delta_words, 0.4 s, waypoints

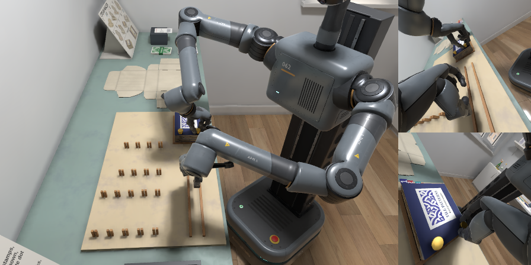R 18 741 887, 0 100 1, 81 -1 59, 13, tips 16 33 123, 25 63 124, 6 62 123, -13 41 61. L 8 735 628, 2 100 1, 28 1 -96, 12, tips 17 -26 107, 26 -67 109, 6 -44 74, -13 -40 67. Base. Camera 814, 2 65 76, 100 -3 0

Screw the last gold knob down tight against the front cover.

R right 1 away 2 tipnear 1 cw 51 close 12t502512496i499493499m500497499r500501496 L right 0t500501500i500500500m500500500r500500500
